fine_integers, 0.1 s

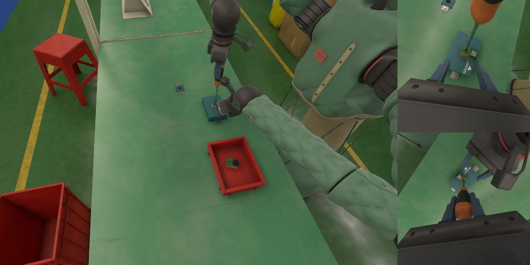R 612 -50 202, 0 1 -100, 58 81 0, 29. L 607 1 71, 5 -64 -77, -100 -8 0, 62. Camera 918 559 718, -22 -57 -79, -94 33 2
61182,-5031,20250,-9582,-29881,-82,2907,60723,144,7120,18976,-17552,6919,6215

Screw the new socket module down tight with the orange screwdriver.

61230,-4943,20896,-10615,-29522,-59,0,60733,164,7127,18978,-17548,6923,6215
